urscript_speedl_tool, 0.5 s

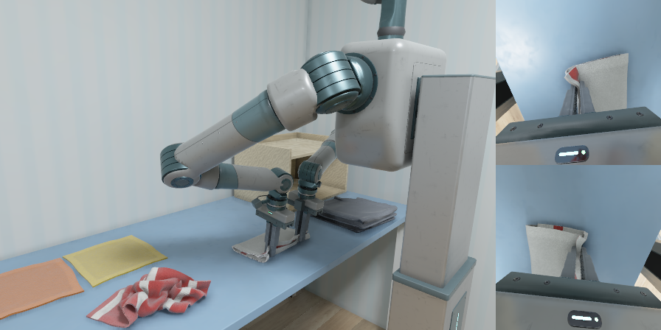R 202 543 1213, -9 99 8, 70 12 -70, 11. L 82 542 1087, -8 99 8, -70 -12 70, 8. Base. Camera 563, 0 22 98, 100 -1 0

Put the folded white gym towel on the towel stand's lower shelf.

speedl(in_tool([0.001, -0.004, -0.001, 0.00, 0.01, -0.01]), a=5) # right
rq_move(243) # right
speedl(in_tool([0.000, 0.004, -0.002, 0.00, 0.00, 0.00]), a=5) # left
rq_move(245) # left
set_base([0.000, 0.000, 0.000])
